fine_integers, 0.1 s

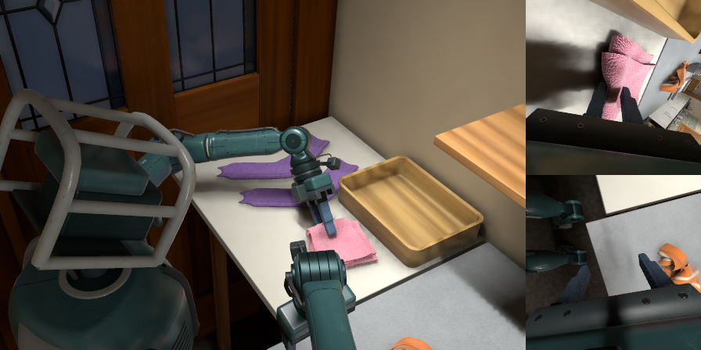R 344 -75 956, 12 24 -96, 96 21 17, 80. L 496 255 850, 16 -64 -75, 17 -73 66, 25. Base. Camera 107 -611 1731, 21 76 -61, 96 -27 0
34382,-7459,95614,-18968,-23954,-4152,8025,49551,25539,85007,24046,2813,1154,2490,0,0,0

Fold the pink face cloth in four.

34380,-7462,95616,-18960,-23961,-4161,8025,49505,25938,86434,24068,2851,1063,4143,-2,10,0
